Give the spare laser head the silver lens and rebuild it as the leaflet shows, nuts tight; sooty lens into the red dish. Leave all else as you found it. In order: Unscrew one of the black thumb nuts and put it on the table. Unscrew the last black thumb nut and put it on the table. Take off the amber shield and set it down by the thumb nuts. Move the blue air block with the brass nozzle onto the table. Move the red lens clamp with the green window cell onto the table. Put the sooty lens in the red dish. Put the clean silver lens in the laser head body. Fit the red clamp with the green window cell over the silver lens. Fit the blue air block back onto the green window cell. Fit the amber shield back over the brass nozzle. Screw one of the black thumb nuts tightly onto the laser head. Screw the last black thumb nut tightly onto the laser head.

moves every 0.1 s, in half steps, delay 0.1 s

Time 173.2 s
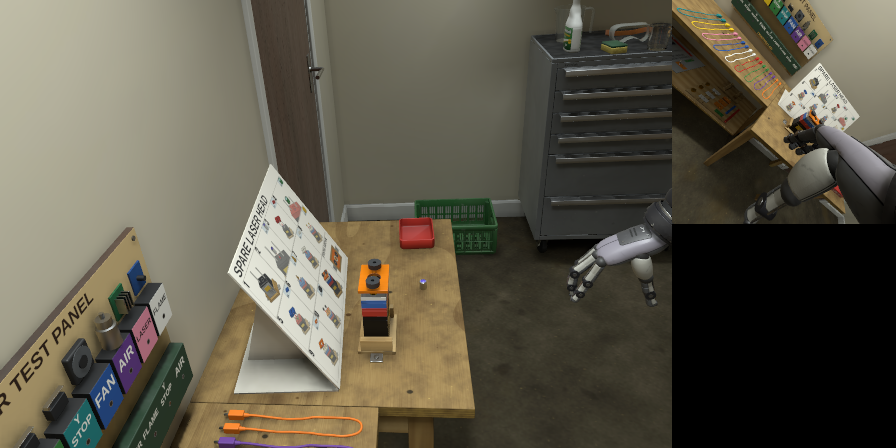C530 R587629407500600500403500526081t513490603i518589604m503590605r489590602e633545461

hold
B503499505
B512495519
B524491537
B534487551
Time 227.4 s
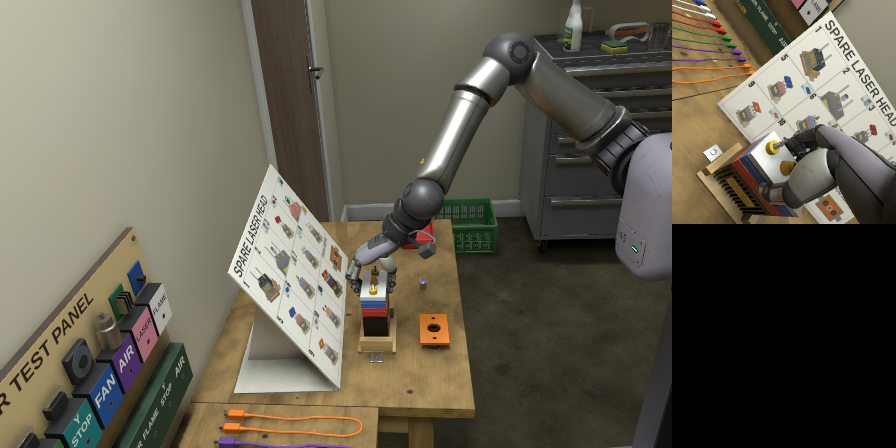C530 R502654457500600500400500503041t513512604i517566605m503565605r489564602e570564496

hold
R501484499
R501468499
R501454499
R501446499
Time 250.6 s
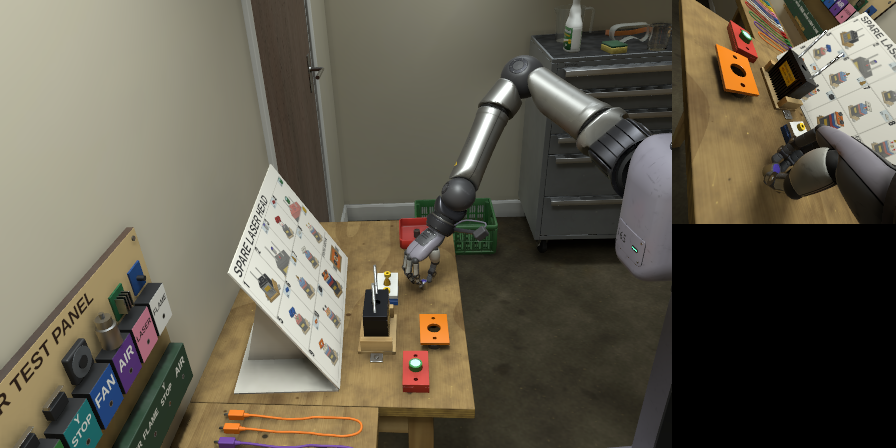C530 R530678493500600500409500458012t513524605i518549606m503548606r489547602e591586544

Rt501511497i499498498m500495499
Rt501508498i500499499m500497499
Rt500507498i500497499m501497499
Ri500496499
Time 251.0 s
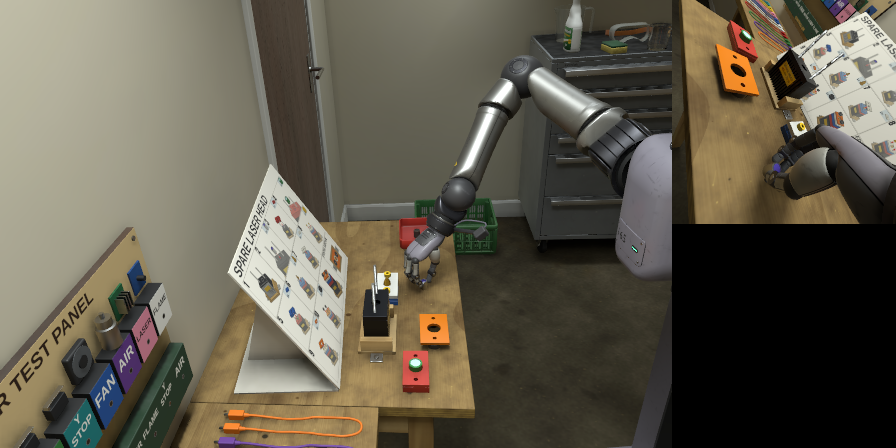C530 R530678493500600500409500458010t513527604i518549605m503548606r489542602e591586544

Rm501496499
Rm500496498
hold
Rt500507498m500496498
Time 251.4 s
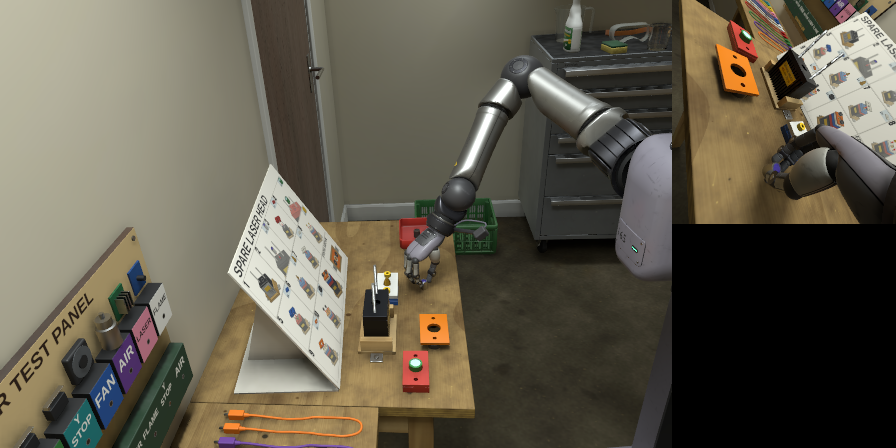C530 R530678493500600500409500458010t513526604i518549605m503548606r489542602e591586544

hold
R500490497
R499470496
R494440487e500432467
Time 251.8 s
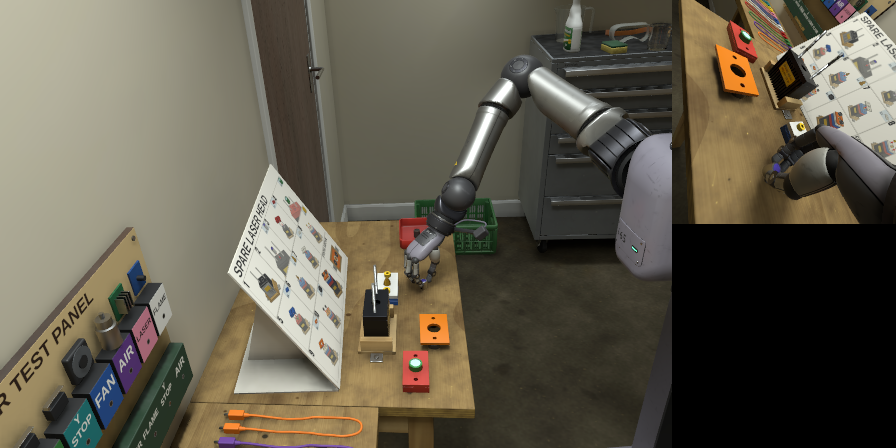C530 R530677493500600500409500458009t513526604i518549605m503547606r489542602e591586544

R486412478
R475398466
R470400457
R466408453
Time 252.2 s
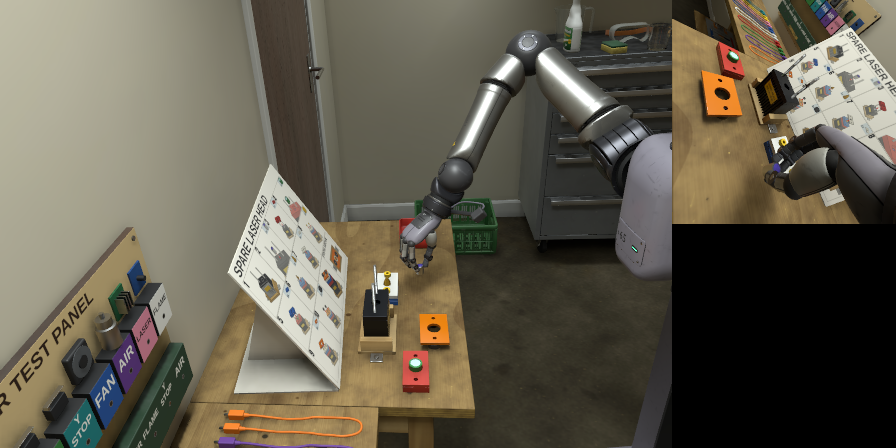C530 R527663489500600500410500457009t513526604i518549605m503547606r489542602e591572536

R459416448e482378304
R454420442e486396271
R448422433e493430270
R443424422e499468295
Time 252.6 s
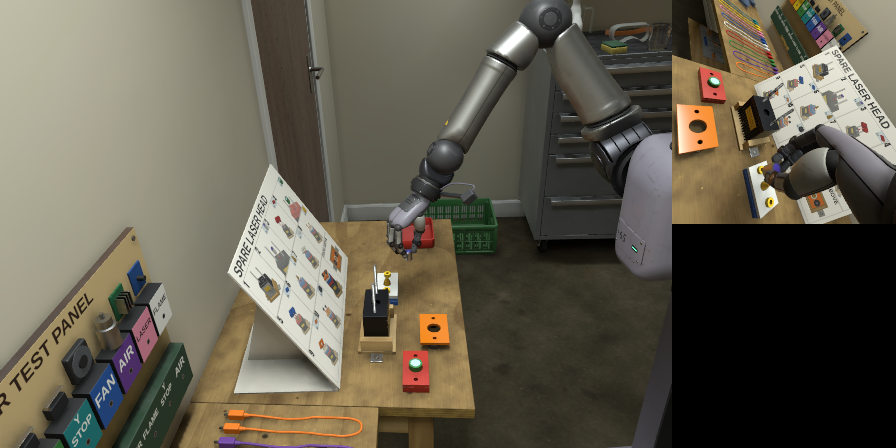C530 R520649481500600500409499458009t513526604i518549605m503547606r489542602e588552507

R437430412e498498324
R433444404e491518355
R433466404e481530401
R445500420e469532450
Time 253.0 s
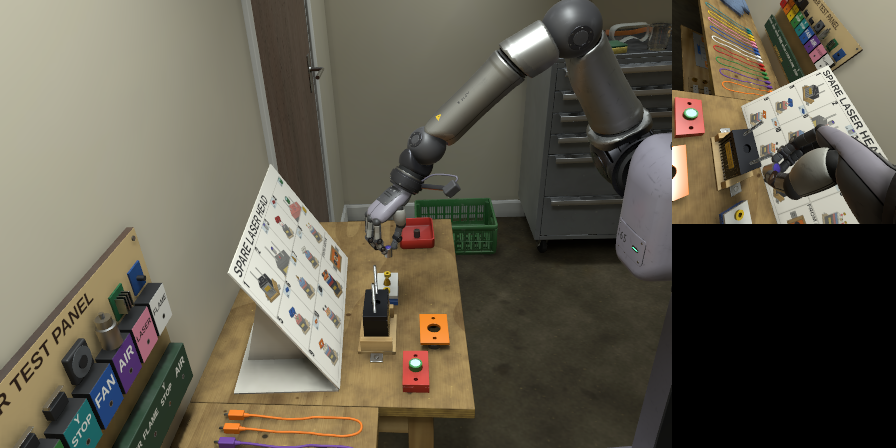C530 R509638466500600500409500458009t513526604i518549605m503547606r489542602e588549475

R461536444e458532486
R479572471t499507498m500495498e446532524
R491592487e441534551
R499590496
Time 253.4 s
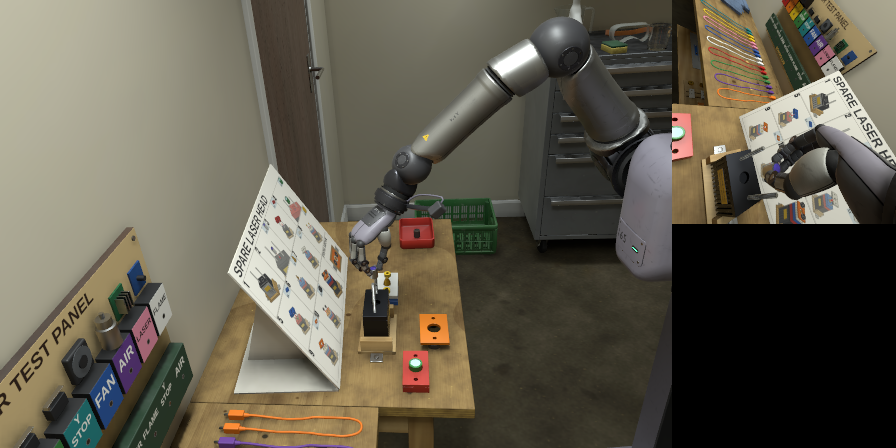C530 R502645457500600500410500457009t513526604i518549605m503547606r489542602e581554469

R501570499
R503540500
hold
R503504497500500500500
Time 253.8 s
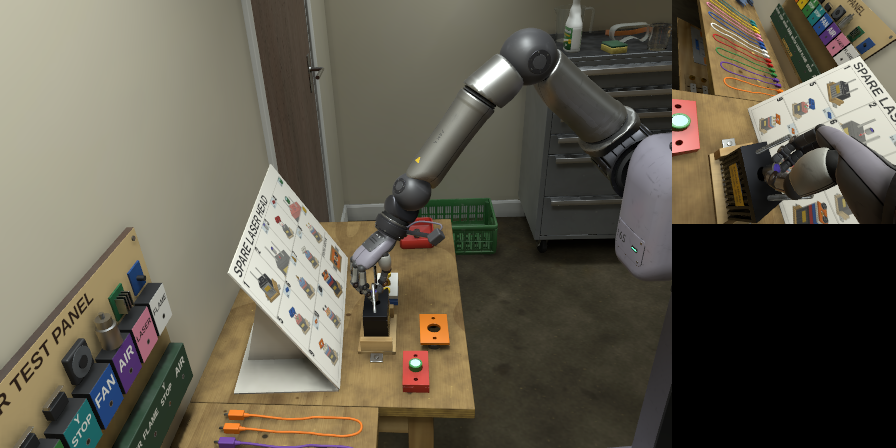C530 R502656457500600500409500458009t513526604i518549605m503547606r489542602e573559479

hold
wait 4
R503498500
hold
hold
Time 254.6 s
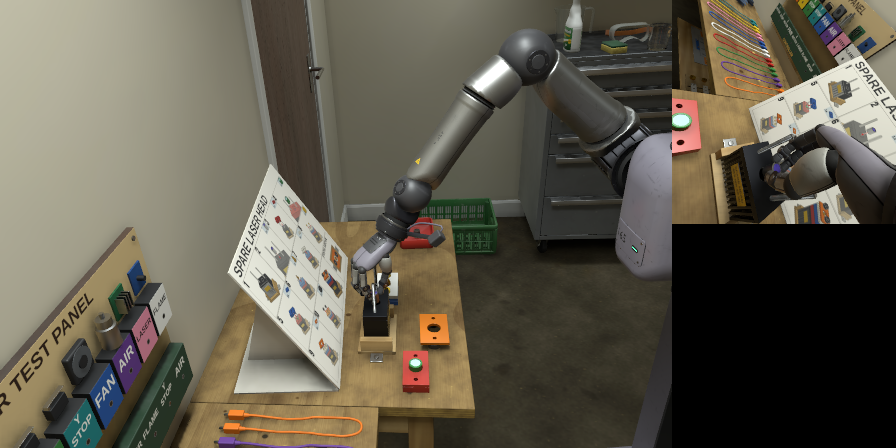C530 R502657457500600500409500458009t513526604i518549605m503547606r489542602e573560480

hold
R503500500
R504502499
R504506499
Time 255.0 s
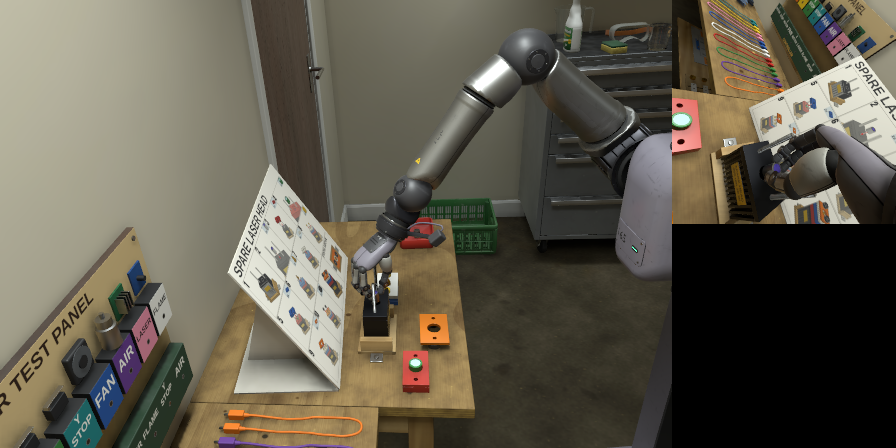C530 R502657457500600500409500458009t513526604i518549605m503547606r489542602e573559480

R503510497
R503514497
R501516499
hold
